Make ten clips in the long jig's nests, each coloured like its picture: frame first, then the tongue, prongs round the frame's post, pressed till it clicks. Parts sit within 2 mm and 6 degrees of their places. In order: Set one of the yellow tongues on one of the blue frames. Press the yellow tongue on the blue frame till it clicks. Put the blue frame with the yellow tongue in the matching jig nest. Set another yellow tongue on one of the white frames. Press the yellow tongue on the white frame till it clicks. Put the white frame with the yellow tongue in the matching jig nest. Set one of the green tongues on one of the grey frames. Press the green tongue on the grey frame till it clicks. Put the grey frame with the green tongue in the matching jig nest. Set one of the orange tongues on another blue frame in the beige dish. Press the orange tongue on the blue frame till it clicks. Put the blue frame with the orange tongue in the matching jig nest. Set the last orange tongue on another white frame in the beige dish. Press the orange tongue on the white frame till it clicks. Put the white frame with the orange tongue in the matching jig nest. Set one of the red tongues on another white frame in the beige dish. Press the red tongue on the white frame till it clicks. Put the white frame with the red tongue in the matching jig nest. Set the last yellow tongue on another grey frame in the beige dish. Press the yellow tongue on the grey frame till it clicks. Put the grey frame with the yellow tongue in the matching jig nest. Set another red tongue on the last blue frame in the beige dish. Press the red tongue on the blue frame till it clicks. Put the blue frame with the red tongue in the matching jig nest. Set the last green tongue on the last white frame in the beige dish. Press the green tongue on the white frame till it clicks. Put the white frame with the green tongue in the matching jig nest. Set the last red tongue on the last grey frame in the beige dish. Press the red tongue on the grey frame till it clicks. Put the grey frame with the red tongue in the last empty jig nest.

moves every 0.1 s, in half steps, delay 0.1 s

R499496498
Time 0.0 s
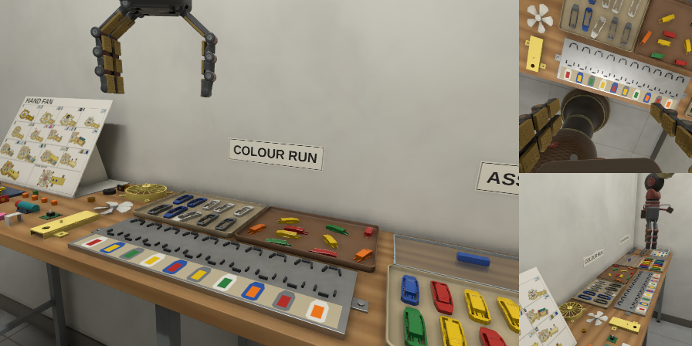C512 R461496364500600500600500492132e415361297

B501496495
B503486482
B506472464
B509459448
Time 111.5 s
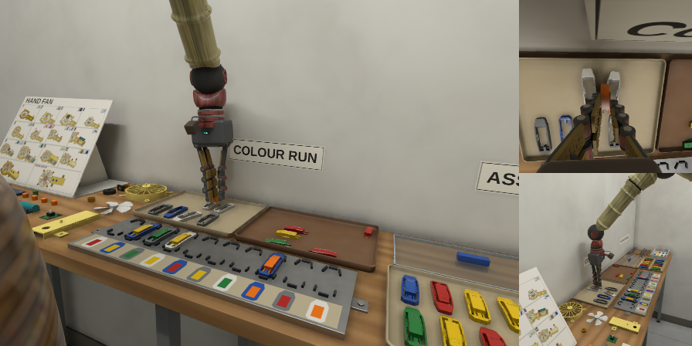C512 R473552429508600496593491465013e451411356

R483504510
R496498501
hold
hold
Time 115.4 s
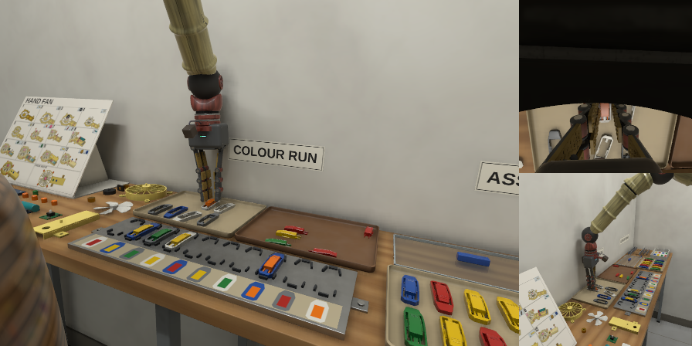C512 R471555434507600497594493466019e451415359

hold
hold
hold
hold
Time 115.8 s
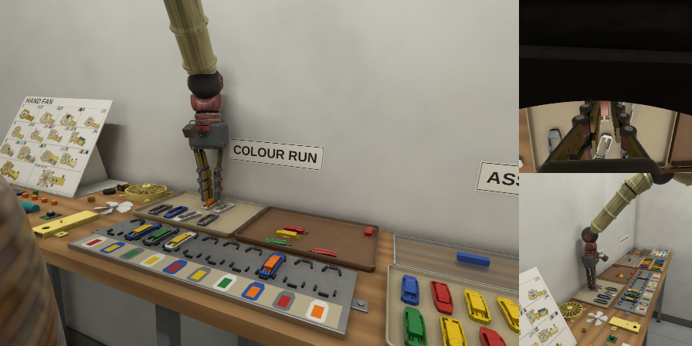C512 R472555434507600497594493466009e451415359

hold
hold
R500498497
R500502497
R502506496
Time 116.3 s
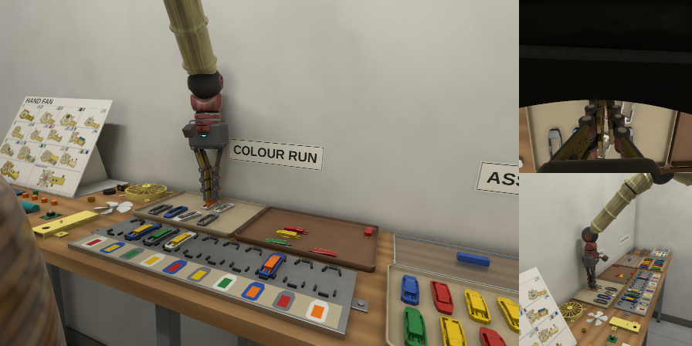C512 R471555434507600497594493466003e451415359

R502510493
R503516490
R503522488
R502528486
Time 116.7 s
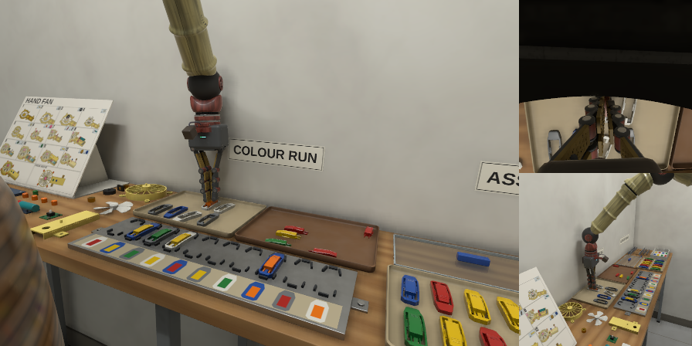C512 R471555434507600498594493466003e452416359

R501534484
R501538482
R501542482
R500546480
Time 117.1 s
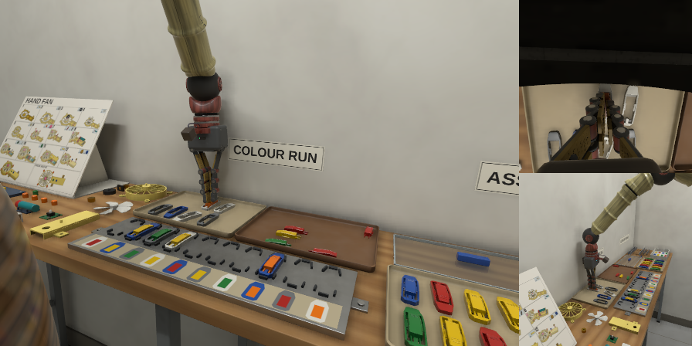C512 R471556434507600499594493466001e451417359

R500548480
R499548478
hold
R498544481
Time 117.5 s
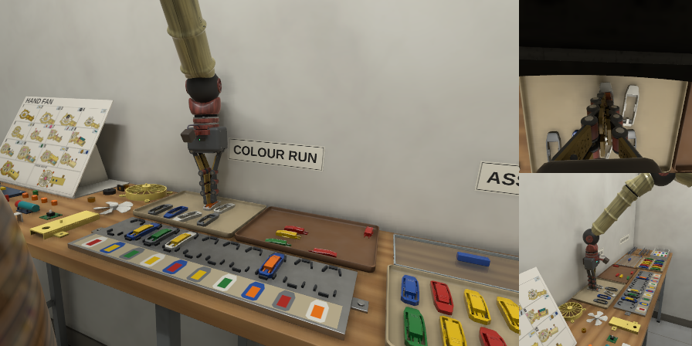C512 R471557433507600499594493466000e451417360

hold
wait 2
R499532486
R500522487
R501512492
